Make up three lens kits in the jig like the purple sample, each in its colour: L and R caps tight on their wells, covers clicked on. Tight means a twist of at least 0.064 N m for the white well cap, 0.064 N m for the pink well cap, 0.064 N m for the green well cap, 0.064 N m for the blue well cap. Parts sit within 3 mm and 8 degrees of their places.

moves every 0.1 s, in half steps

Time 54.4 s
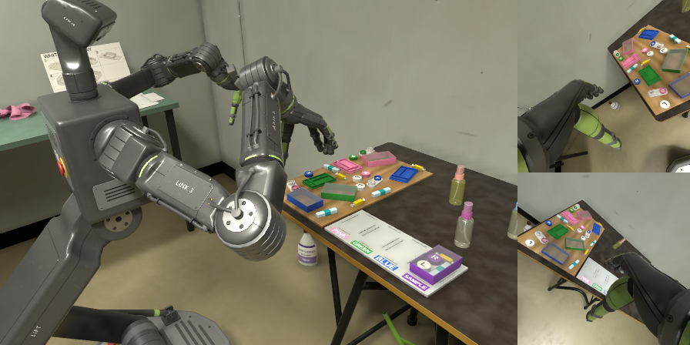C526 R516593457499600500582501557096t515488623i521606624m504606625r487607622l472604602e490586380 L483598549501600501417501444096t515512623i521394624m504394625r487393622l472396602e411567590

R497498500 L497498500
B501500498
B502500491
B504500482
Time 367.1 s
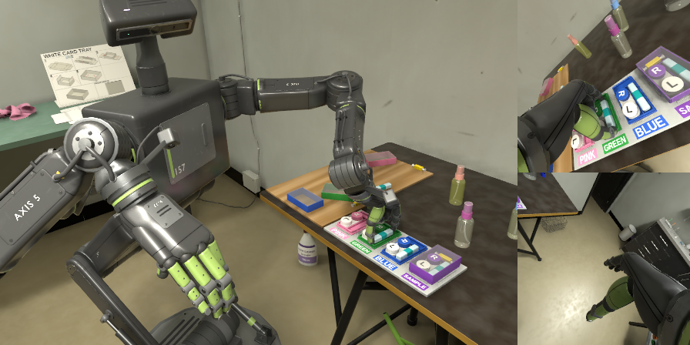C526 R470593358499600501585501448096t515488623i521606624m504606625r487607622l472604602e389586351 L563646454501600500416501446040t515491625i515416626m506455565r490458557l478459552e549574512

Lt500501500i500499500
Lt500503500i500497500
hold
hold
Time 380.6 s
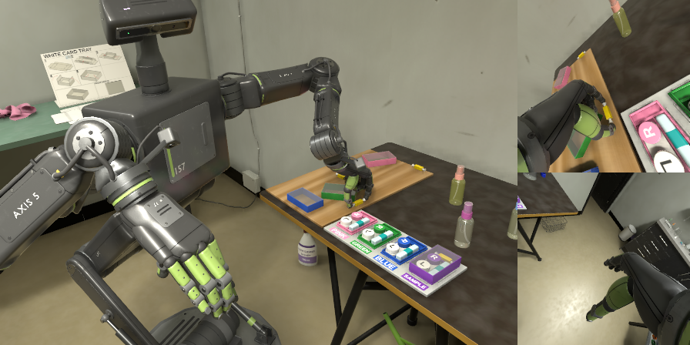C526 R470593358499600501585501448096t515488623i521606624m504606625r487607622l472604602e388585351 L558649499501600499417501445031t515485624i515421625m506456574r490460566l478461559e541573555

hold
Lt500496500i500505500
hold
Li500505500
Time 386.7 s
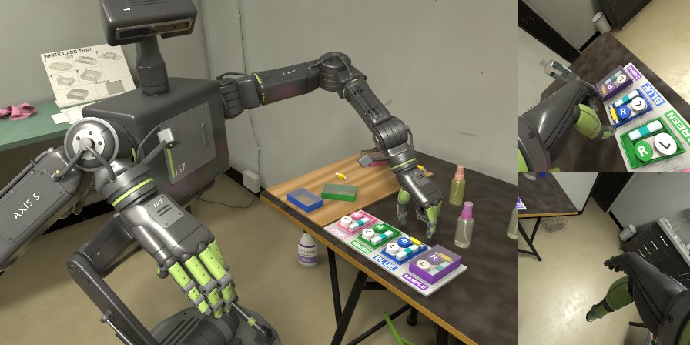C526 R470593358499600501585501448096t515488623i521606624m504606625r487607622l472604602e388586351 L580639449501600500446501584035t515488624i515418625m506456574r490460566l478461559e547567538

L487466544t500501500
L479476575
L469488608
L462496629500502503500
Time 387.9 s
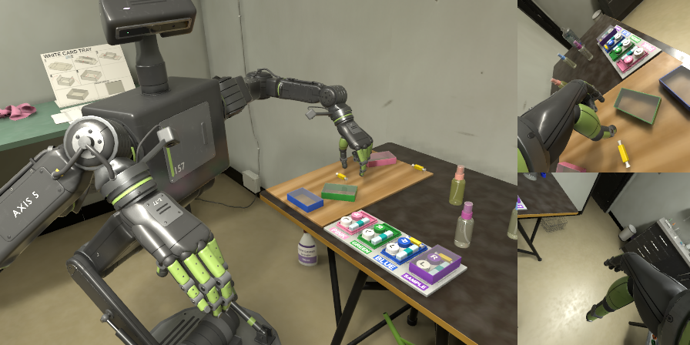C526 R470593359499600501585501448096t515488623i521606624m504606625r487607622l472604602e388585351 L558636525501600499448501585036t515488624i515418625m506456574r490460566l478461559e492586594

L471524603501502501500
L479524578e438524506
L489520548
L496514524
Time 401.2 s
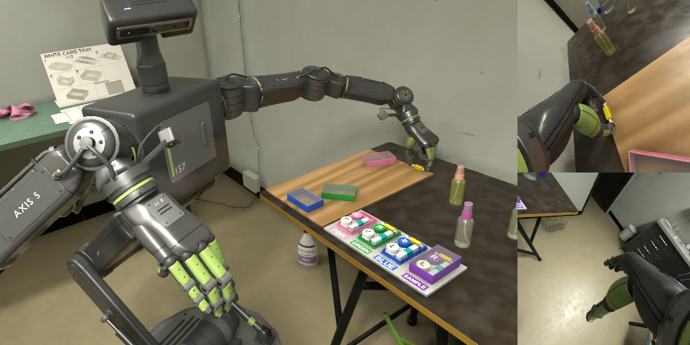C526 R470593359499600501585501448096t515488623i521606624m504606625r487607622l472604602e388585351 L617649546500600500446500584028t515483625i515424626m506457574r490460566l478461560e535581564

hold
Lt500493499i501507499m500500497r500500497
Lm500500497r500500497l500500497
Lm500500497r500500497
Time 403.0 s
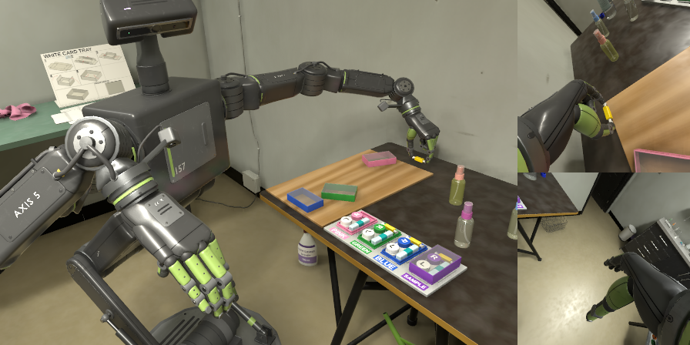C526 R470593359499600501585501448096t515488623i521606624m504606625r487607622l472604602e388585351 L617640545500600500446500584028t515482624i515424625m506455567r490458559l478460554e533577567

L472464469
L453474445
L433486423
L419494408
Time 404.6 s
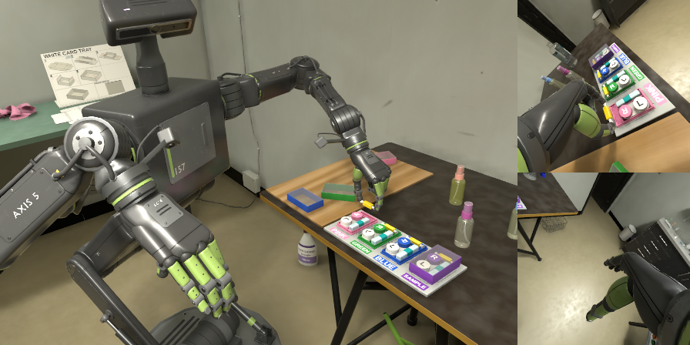C526 R470593358499600501585501448096t515488623i521606624m504606625r487607622l472604602e388585351 L560640480501600500445501584028t515482624i515424625m506455567r490458559l478460554e529574572

L494520494
L500516500
L501510501
L500506500
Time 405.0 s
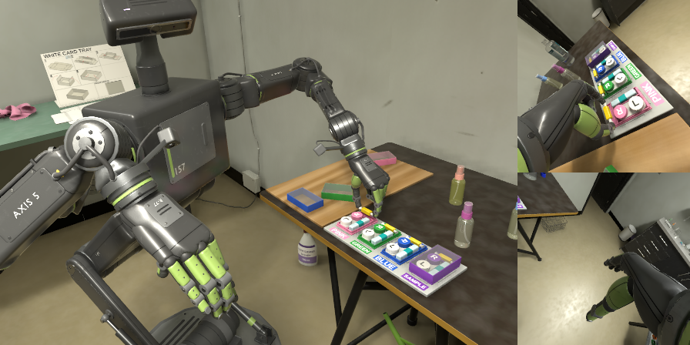C526 R470593358499600501585501448096t515488623i521606624m504606625r487607622l472604602e388585351 L559644479501600500445501583028t515482624i515425625m506455567r490458559l478460554e530575571

L500502500
hold
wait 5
L500500503
hold
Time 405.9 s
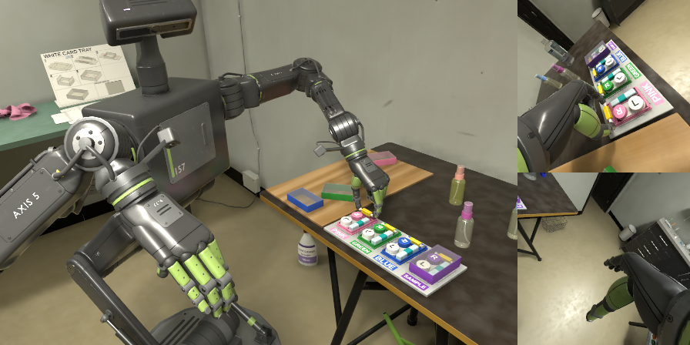C526 R470593358499600501585501448096t515488623i521606624m504606625r487607622l472604602e388585351 L559645479501600500445501583028t515482624i515425625m506455567r490458559l478460554e530575571

hold
L500498500
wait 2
L500502500
L500504500
L501506501
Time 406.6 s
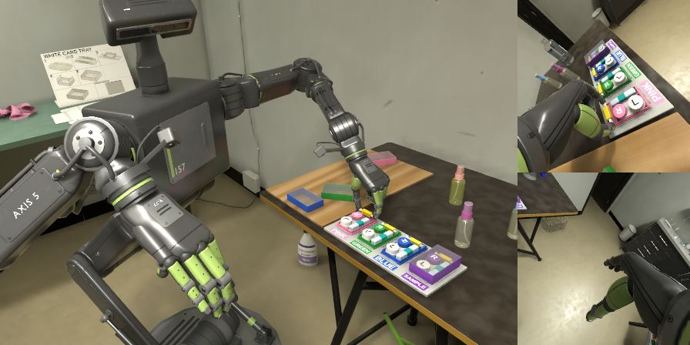C526 R470593358499600501585501448096t515488623i521606624m504606625r487607622l472604602e388585351 L560645479501600500445501583028t515482624i515425625m506455567r490458559l478460554e530575571

L501506501t501495500i500505500
L500504500t500498500i500502500
Lt500501500i500499500
Lt500503500i500497500
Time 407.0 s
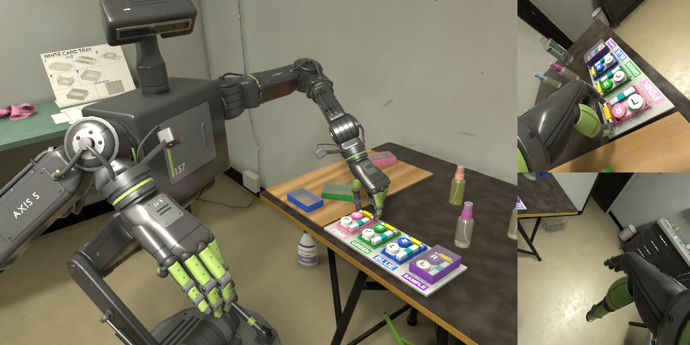C526 R470593358499600501585501448096t515488623i521606624m504606625r487607622l472604602e388585351 L560646479501600500445501583028t516483624i515424626m506455567r490458559l478460554e530575571

Lt500504500i500496500
hold
Lm500501503r500500502l500500502
Lm500501505r500501505l501502503
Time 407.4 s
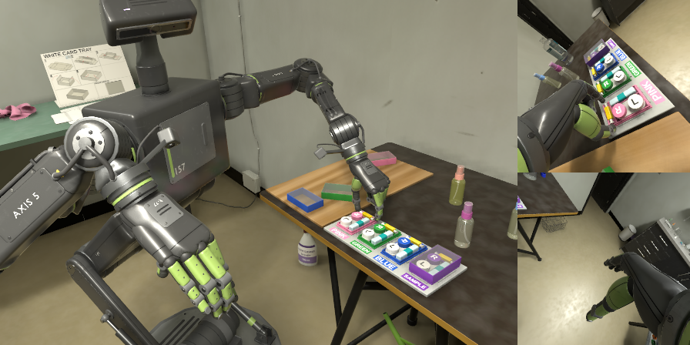C526 R470593358499600501585501448096t515488623i521606624m504606625r487607622l472604602e388585351 L560646479501600500445501583034t515487624i515420626m506456567r490458560l478460554e530575571

Lm500500505
Lm500500504r500502503l501501503
Lm500500503r500500502l500500502
Lr500500502
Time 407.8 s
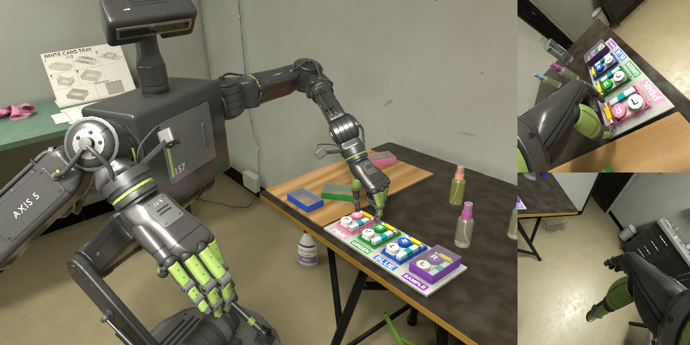C526 R470593358499600501585501448096t515488623i521606624m504606625r487607622l472604602e388585351 L560646479501600500445501583034t515487624i515420626m506456574r490460565l479461558e530575571

Ll500500501
Ll500500501
L500492500
L500484500
L499474501
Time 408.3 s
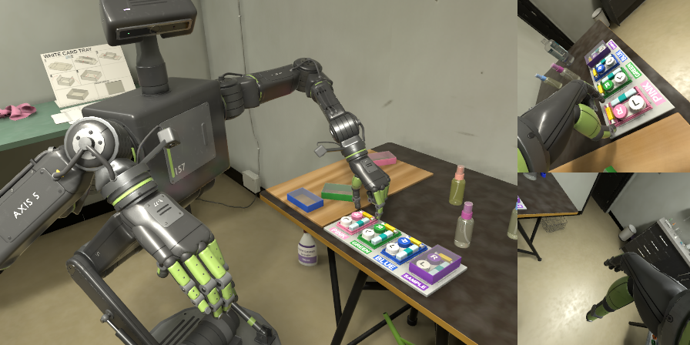C526 R470593358499600501585501448096t515488623i521606624m504606625r487607622l472604602e388585351 L560644479501600500445501583034t515487624i515420626m506456574r490460566l479461559e530575571

L499468501
L500472500499502501500
L500480500
L500488500500500500500
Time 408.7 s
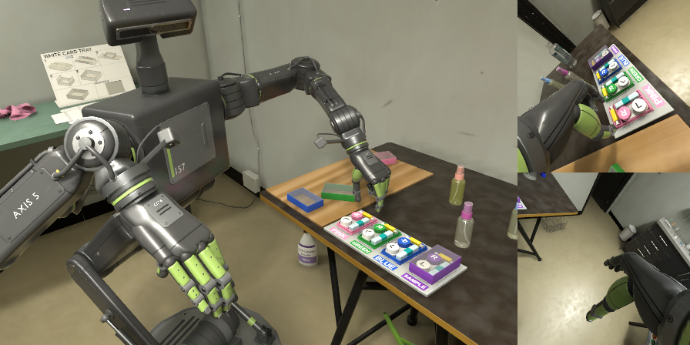C526 R470593358499600501585501448096t515488623i521606624m504606625r487607622l472604602e388585351 L560639479501600499445501584034t515487624i515420626m506456574r490460566l479461559e529574572

hold
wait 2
Lt500502500i500497499m500500501
Lt499513500i501484497m499496512r500501505l500500502
Lt499530496i503466491m498475534r498491529l501500516
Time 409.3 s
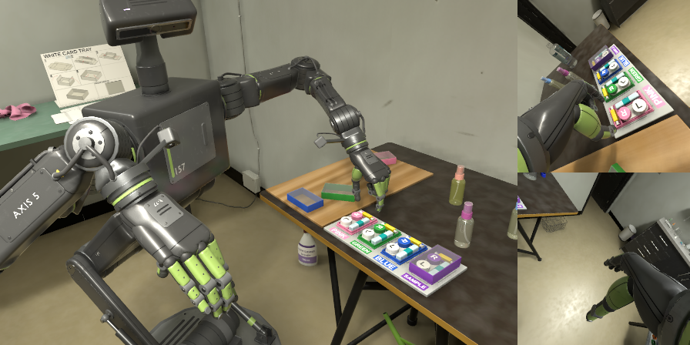C526 R470593358499600501585501448096t515488623i521606624m504606625r487607622l472604602e388585351 L560639479501600500445501583040t515490625i515415625m506456577r490460567l479461560e529574572

Lt500541487i505458485m498436538r496457547l497479541
Lt501536482i505470487m499422521r496418534l490439539
Lt500521485i504483489m500442501r498419508l489416507
Lm500473494r501450490l491437485
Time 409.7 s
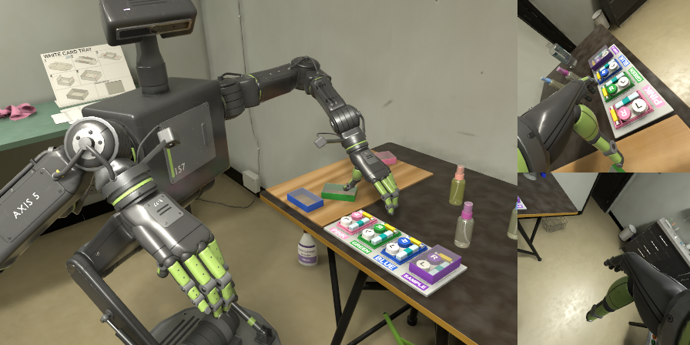C526 R470593358499600501585501448096t515488623i521606624m504606625r487607622l472604602e388585351 L560639479501600500445501583096t515534609i521374610m504380613r486387613l470405605e529574572

Lt500502497m500489495r501482491l499471480
Lr501495497l501492491
L499496501500502500500t500493507i500511510m500511509r500510509l504511510
L497490503500508500500t500488510m500512510l503511511
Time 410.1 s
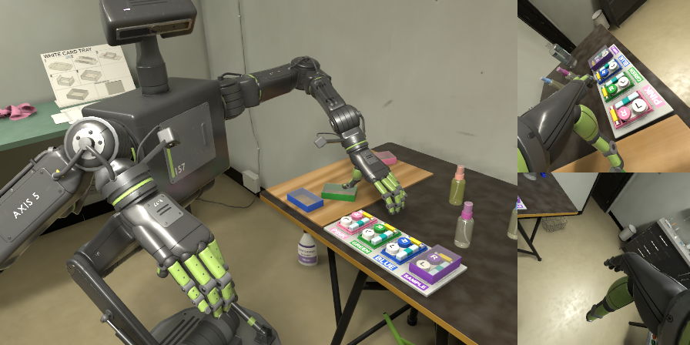C526 R470593358499600501585501448096t515488623i521606624m504606625r487607622l472604602e388585351 L560639479501600500445501584096t515535608i521373609m504372611r487371606l469379588e529574572

L490486507500522500500i500512509m500513509r500512509l502511510
L482486513500542500500t500491506i500514509m500513508r500512508l501505504
L476488518500560500500t500494503i500512507r500512507l500505504
L470494521499570499500t500496502i500507504m500505503r500505503
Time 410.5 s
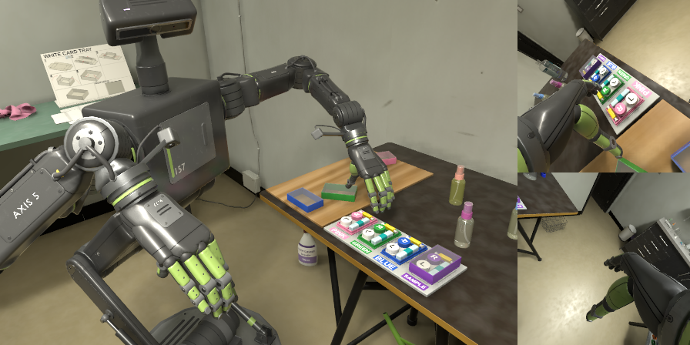C526 R470593358499600501585501448096t515488623i521606624m504606625r487607622l472604602e388585351 L556637482501600500471500596096t515522618i521389622m504390623r487388619l472392600e526574575

L469498523497572500500t500496502i500504502m500503502r500504502
L468498524500580500500t500495503
L462498527500592500500t500495503m500501500e515496484
Re503502500 L458498528500600500500t500486503i499511503m500506500e524492476
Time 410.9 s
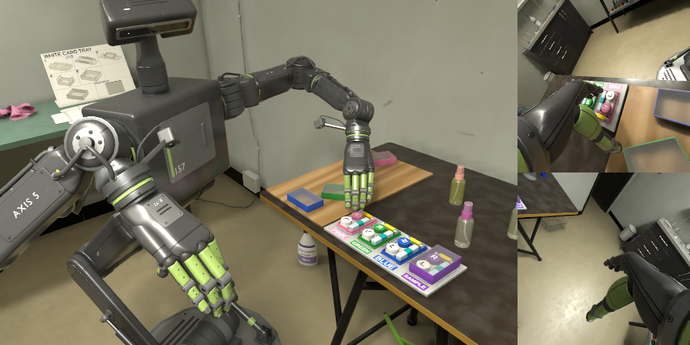C526 R470593358499600501585501448096t515488623i521606624m504606625r487607622l472604602e388585351 L549637487501600499530500595096t515516621i521393624m504393625r487392621l472394601e526574575

L456498530500604500500t500496502i500501500m500501500
L456500530500604500500t500486503i500506502m500504501
L455500528500604500500t500504500i500494498m500497500
L455500531503606500500e534494455
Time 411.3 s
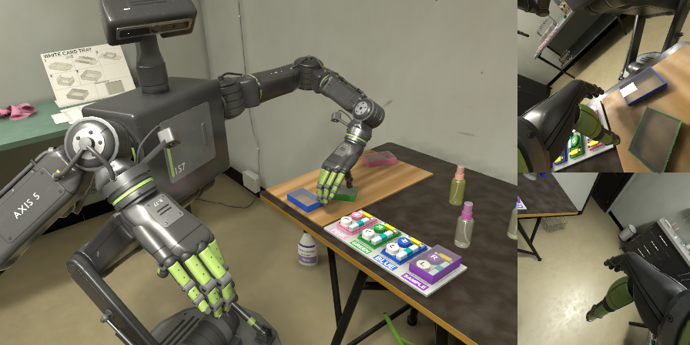C526 R470593358499600501585501448096t515488623i521606624m504606625r487607622l472604602e388586351 L540637493501600498587500549094t515506624i521398625m504396625r487392621l472394601e532574568

L455498531503606500500e532492456
L455498531501606499500e528490457
L455500531501604499500e525492457
L458504531503602500500
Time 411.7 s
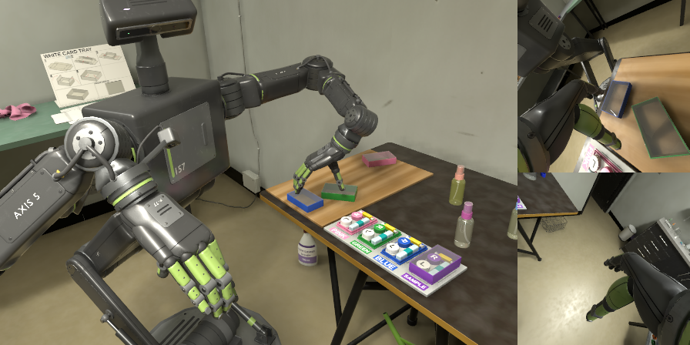C526 R470593358499600501585501448096t515488623i521606624m504606625r487607622l472604602e388586351 L531636499501600498598499483096t515513623i521397625m504393625r487392621l472394601e538572560

L459508530503596500500
L465514527501584499500
L473516521501566499500
L480516514500544500500e508502483
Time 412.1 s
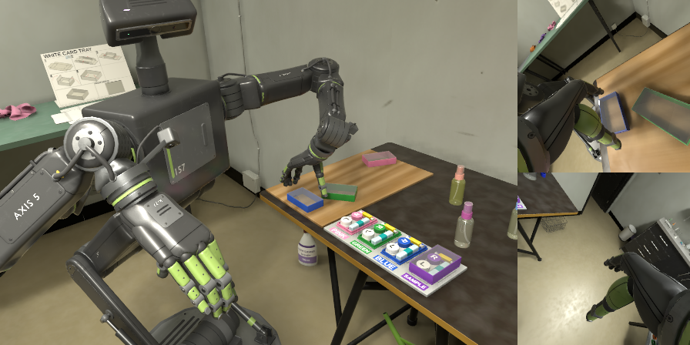C526 R470593358499600501585501448096t515488623i521606624m504606625r487607622l472604602e389586351 L523639505501600500563499422096t515513623i521397625m504393625r487392621l472394601e541573554

L490514507500522500500e506500486
L497508503500510500500
hold
hold
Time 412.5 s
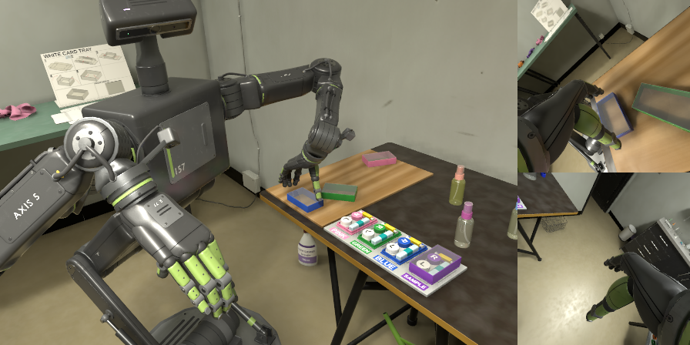C526 R470593358499600501585501448096t515488623i521606624m504606625r487607622l472604602e388586351 L522641506501600499553499415096t515513623i521397625m504393625r487392621l472394601e542573552

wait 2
L500506503
L500512503501498499500
L500516503
L499518501t500499501i500499500r500503501l500502501
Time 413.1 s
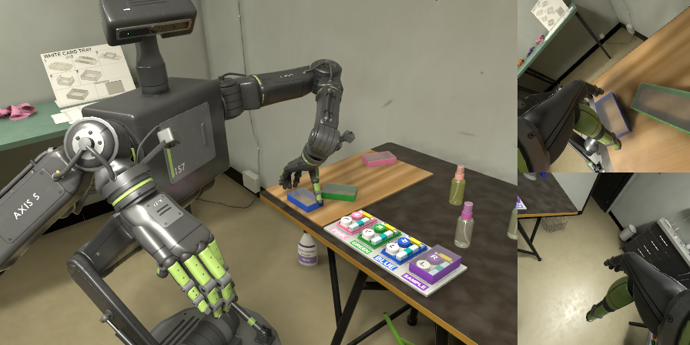C526 R470593358499600501585501448096t515488623i521606624m504606625r487607622l472604602e388586351 L522643506501600500554499416096t515513623i521397625m504393625r487392621l472394601e542574552

L500516500t500494502i500501501m500502501
L500512500t500499500i500499500m499500500
Lt500499500m500502500
Lt500501500i500498500
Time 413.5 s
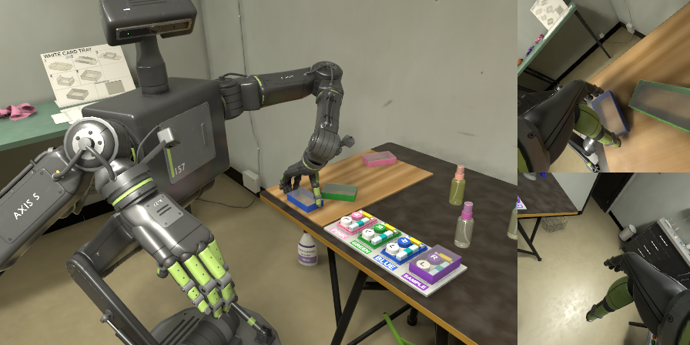C526 R470593358499600501585501448096t515488623i521606624m504606625r487607622l472604602e388586351 L522647506501600500554500416096t515510624i521397625m504394625r487395622l472396602e543575551

Lt500492501i500505500m500505500r500505500
Lm500505500
Lt500497501i500499500m500505500r500505500
Lm500505500r500505500
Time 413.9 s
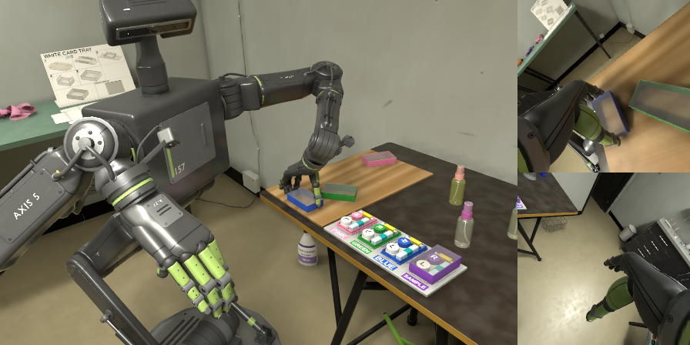C526 R470593358499600501585501448096t515488623i521606624m504606625r487607622l472604602e388586351 L521646506501600500554500416095t515509623i521399626m504399625r487400622l472396602e543575551

Lm500505500r500505500
Lt500495501i500499500m500501500r501500500l500505503
Lt500489502i500502500r500501500l501506504
Lt500485503i500504501m500502501
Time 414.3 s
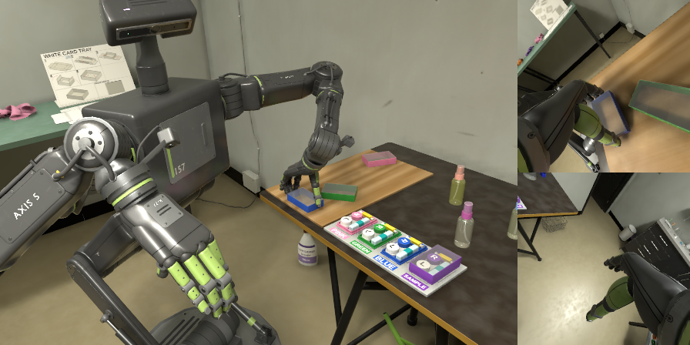C526 R470593358499600501585501448096t515488623i521606624m504606625r487607622l472604602e388586351 L522647506501600500554499416094t515508624i521398625m504400625r488400621l472400605e543575551

Lt499486502i500504501m500504500
Lt499487502i500505502m500507501r500504501l500501500
hold
hold
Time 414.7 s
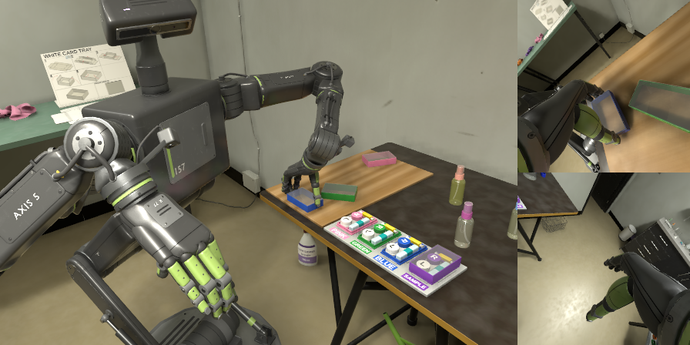C526 R470593358499600501585501448096t515488623i521606624m504606625r487607622l472604602e388586351 L522646506501600500554499416092t516506624i521399626m503400625r487400621l473406607e543575551

L500492500m501506500
L500482500t498488502
L500468500
L500460500
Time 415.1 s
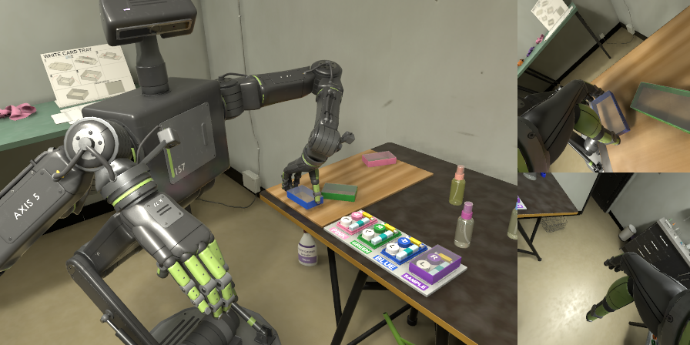C526 R470593358499600501585501448096t515488623i521606624m504606625r487607622l472604602e388586351 L522643506501600500554499416091t515506624i521399626m504401625r487401622l473407608e542574552

L504456496500496500500
L511456489500490500500
L528466466500476500500
L548478440499458501500e514484463
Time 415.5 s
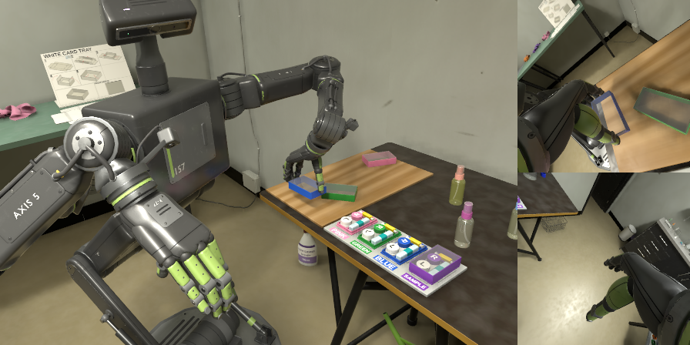C526 R470593358499600501585501448096t515488623i521606624m504606625r487607622l472604602e388586351 L524634503501600500562499421091t515506624i521399626m504401625r487401622l473407608e543571551

L570488415499440501500e520490449
L584496398500428500500e522496435
L589500391499424499500e522506426
L591500388499422499500e518508428
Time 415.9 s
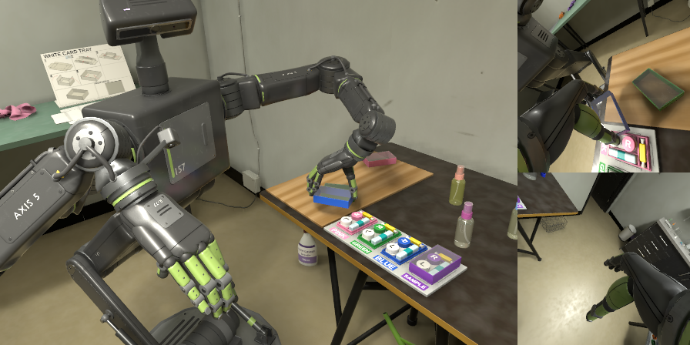C526 R470593358499600501585501448096t515488623i521606624m504606625r487607622l472604602e388586351 L541633482500600500592500460091t515506624i521399626m504401625r487401622l473407608e547570538

L590500389499420499500e514506426
L590502389499420499500e511508421
L586508394499424499500
L582514401499430499500
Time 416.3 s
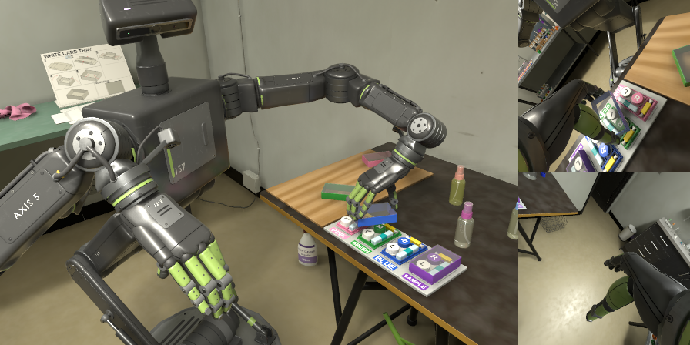C526 R470593358499600501585501448096t515488623i521606624m504606625r487607622l472604602e388586351 L558633461499600500599500511091t515506624i521399626m504401625r487401622l473407608e550572521

L566520419499442499500
L549522439499456499500
L530522465500472497500
L515518484500486497500
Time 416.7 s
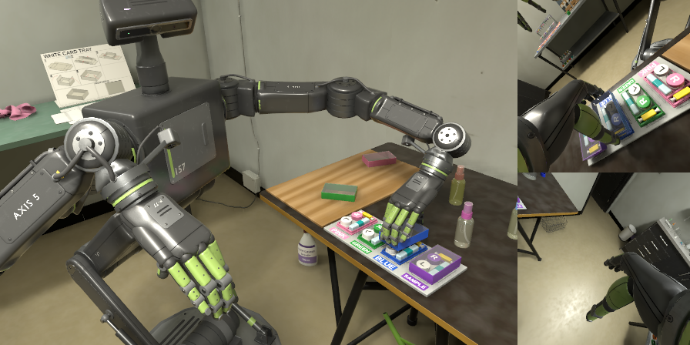C526 R470593358499600501585501448096t515488623i521606624m504606625r487607622l472604602e388586351 L571637444499600500588501548091t515506624i521399626m504401625r487401622l473407608e549577509

L506512497
L501506501
L499502501499500499500
hold
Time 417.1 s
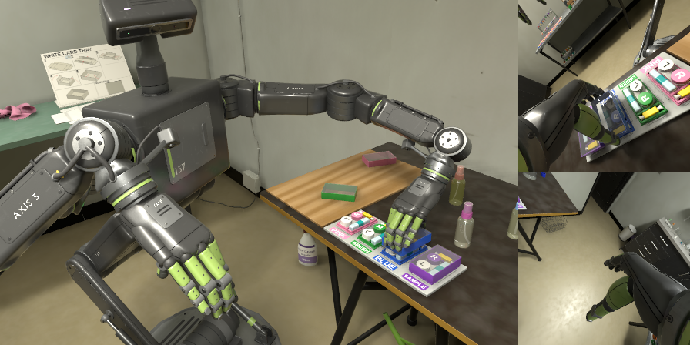C526 R470593358499600501585501448096t515488623i521606624m504606625r487607622l472604602e388586351 L573640443500600500586500551092t515507624i521399626m504400625r487400622l473407608e549579508

hold
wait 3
L499498504
hold
L499498504
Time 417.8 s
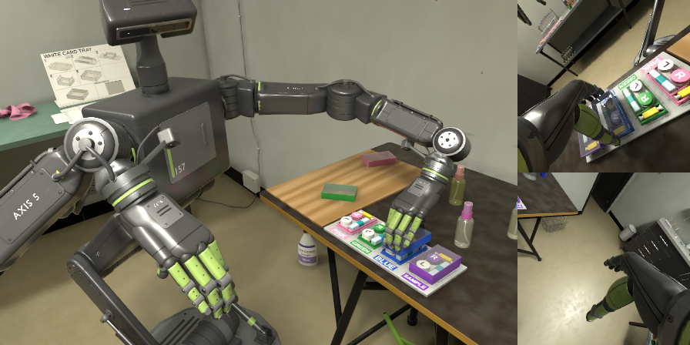C526 R470593358499600501585501448096t515488623i521606624m504606625r487607622l472604602e388586351 L572640443500600500586500551093t515508624i521399626m504400625r487400622l473406607e549579509

hold
hold
Li500504501m500505500r501503501
hold
L499504501500498500500
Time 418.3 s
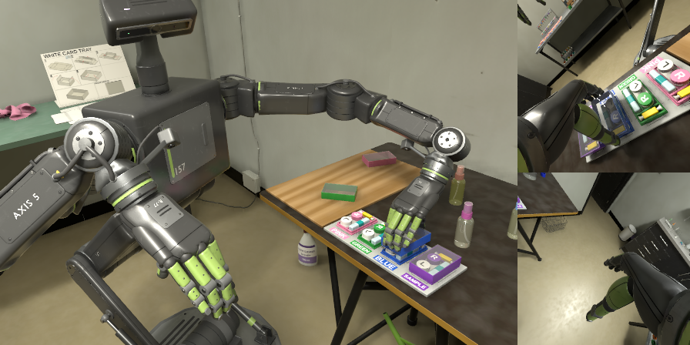C526 R470593358499600501585501448096t515488623i521606624m504606625r487607622l472604602e388586351 L572640443500600500586500551093t515508624i521399626m504400625r488400622l473406607e549579509

L499510501499498499500e499496504
L499514501499498499500
L500514503
L500514503
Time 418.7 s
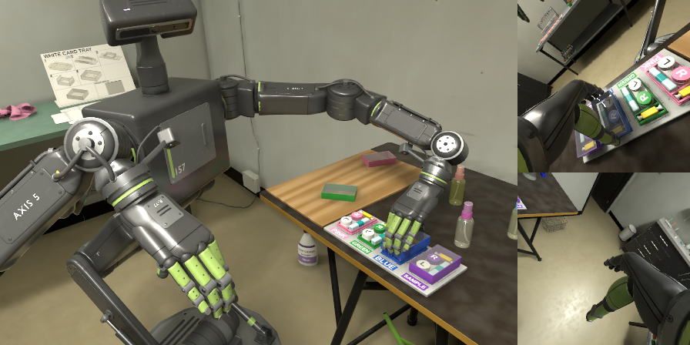C526 R470593358499600501585501448096t515488623i521606624m504606625r487607622l472604602e388586351 L572643443501600499585500552093t515508624i521399626m504400625r488400622l473406607e549579509

L500512503
L499510501
L499506501
Lt500487502r501502500
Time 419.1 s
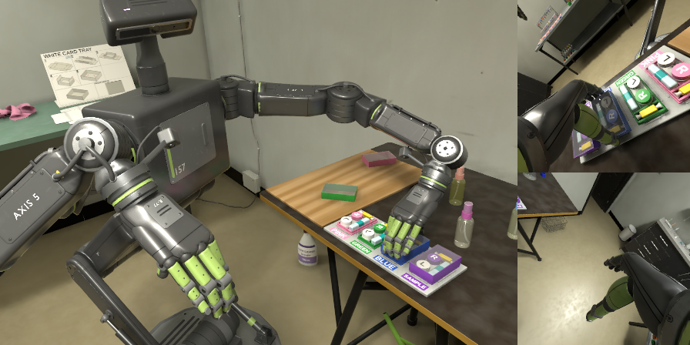C526 R470593358499600501585501448096t515488623i521606624m504606625r487607622l472604602e388586351 L572645443501600499585500553094t515508624i521399626m504400625r488400622l473406607e549580509

hold
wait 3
Lt500494501i500502500m500503500r500502500l500499500
Lt499500500i500501500m500500501r500500501l500501500
Lt500502500i500498499m500498500r500498500l500498499
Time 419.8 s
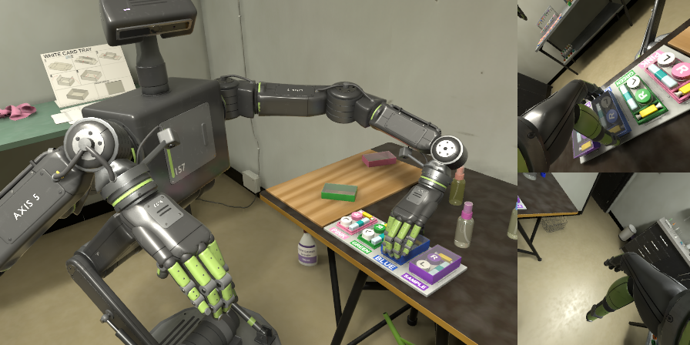C526 R470593358499600501585501448096t515488623i521606624m504606625r487607622l472604602e388586351 L572645443501600499585500553095t515509624i521399625m504399625r488399622l473405607e549580508

Lt500503499i500496499m500496500r500496500l500496498
hold
Lt500501500i500499500
L499498501m500499500r500499500l500495497
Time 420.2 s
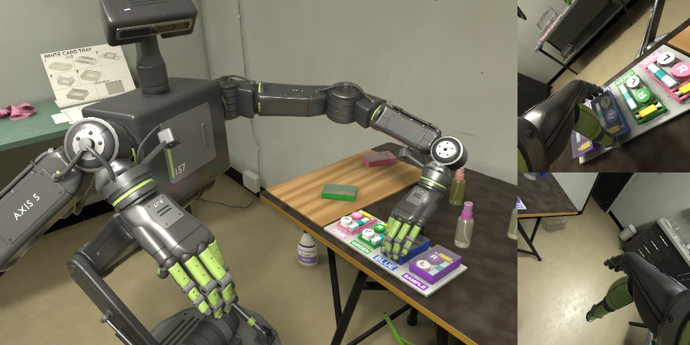C526 R470593358499600501585501448096t515488623i521606624m504606625r487607622l472604602e388586351 L572645443501600499585500552096t515511623i521395624m504396625r488396622l473402605e549581508

hold
Ll500497499
Lt500499500
L500494503
